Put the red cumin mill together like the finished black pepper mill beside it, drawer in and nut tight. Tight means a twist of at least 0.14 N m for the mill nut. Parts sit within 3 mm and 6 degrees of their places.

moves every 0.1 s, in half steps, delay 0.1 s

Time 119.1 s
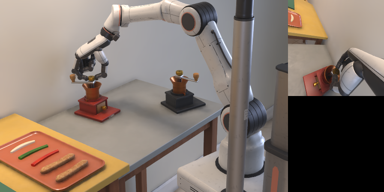C523 R443679710501600499400501505010t523543654i525588656m509562596r486558585l470558577e545599639

R503496498504554500500t502509497m500501496r499501496l500501497
R505496497504552500500
R504496495503550501500m500502498r499502498l500501498
R504496495503548501500
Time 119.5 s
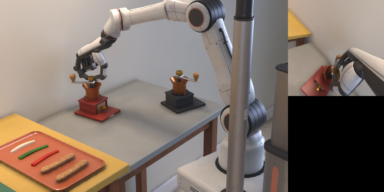C523 R443679710500600500411500547011t524543655i525588656m509562591r486559581l469559574e549594631

R504496495503548498500
R502498496503548498500
R502498496502550499500
R502496496502556499500
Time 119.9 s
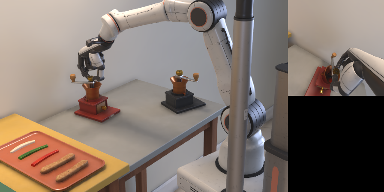C523 R443679710499600500434500575011t524544655i525588657m509564590r486560580l469560573e549593626

R501496495502562496500
R501496495502566496500
R501496495502576496500
R501496495502584496500
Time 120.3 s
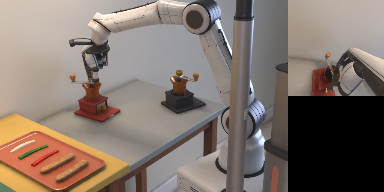C523 R443679709499600499473500596011t524544655i525589657m509564590r486560580l469560573e544595625

R500496496502582496500
R500496496501578497500
R500496496501570497500
R500496496501560497500
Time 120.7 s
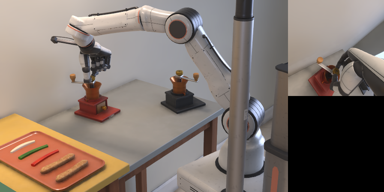C523 R443679709499600500527500596011t524544655i525589657m509564590r486560580l469560573e529604628

R500496496499546498500
R500496496499530498500t501505498i501494497
R501496497499516498500t500501500i500499500
R501496497499506498500t500499500i500501500
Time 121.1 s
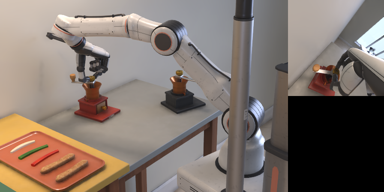C523 R443679709499600501565500576011t524544655i525589657m509564590r486560580l469560573e519614633

R501496497499504498500t500498500i500501500
R501498497499500498500t500497499i500501499
R503498498500486500500t500497500i500501499
R504498500500472500500t500497500i500502499
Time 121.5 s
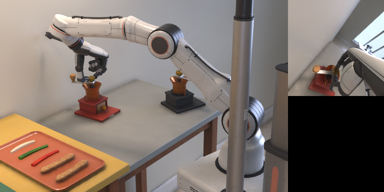C523 R443678709500600501568499574014t524542655i524592658m509564590r486560580l469560573e517617634

R504496500500456500500
R503498501500444500500
R505496501499430503500m500499506r501500504l500497503
R505496501500424504500m500499507r501500505l500497504
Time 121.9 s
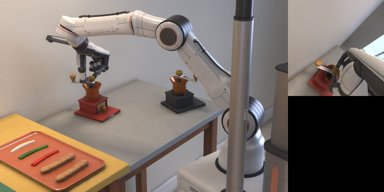C523 R443679709501600500541499591019t524539655i524594657m509564590r486560580l469560573e525607630

R504494502500422504500m500499508r500499505l500497504
R503496501500422504500m500499508r499500505l501499507
R504496502500422504500m500499507r499501505
R504496502500426504500m500500505r500500503l501500505
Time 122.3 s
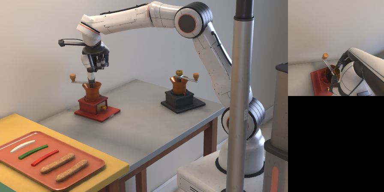C523 R443679709501600500492500600018t524539655i524594657m509562598r486559585l469556577e540596626

R504494502500434504500m500500503r500500503
R504496502500444504500r500499502l501500502
R504496502500448504500r500499502
R504496502498450504500
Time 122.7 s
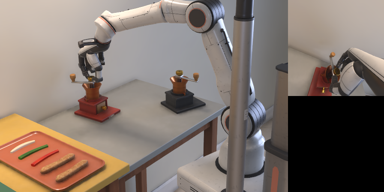C523 R443679709501600501439500579018t524539655i524594657m509562605r486560591l470556583e548593626

R504494502498450504500r500499502l500500501
R502496503498450504500
R501498502499450503500r500499501
R501498502499448503500r500499501
